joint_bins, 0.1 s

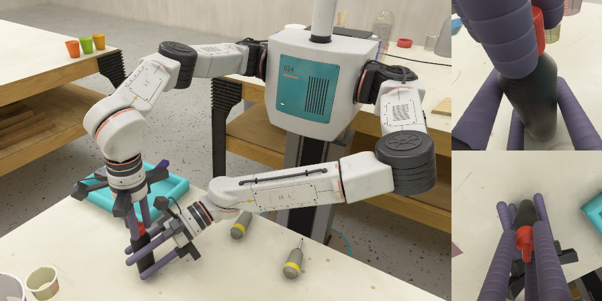R joints 103 8 78 40 69 114 168, 787 -82 137, -1 0 -100, 10 -99 -1, 27. L joints 90 20 70 88 -5 48 86, 810 -81 51, 86 -39 -33, -41 -91 0, 59. Torso joints 718. Camera 1103 351 658, -70 -47 -55, -56 83 0

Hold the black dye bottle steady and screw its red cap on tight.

128 128 128 128 128 128 128 88 128 128 128 128 128 128 128 161 128
